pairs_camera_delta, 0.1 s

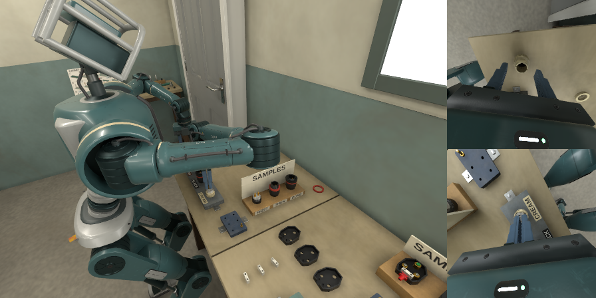R -56 135 801, 10 95 29, -99 12 -3, 4. L -175 -20 1078, 8 85 52, 99 -13 6, 56. Base. Camera 598, -8 -85 -53

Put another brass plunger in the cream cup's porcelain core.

R: grip=+14 | L: position x=+0 y=+0 z=+0 | base forward=+0 left=+0 turn_left=+0.0
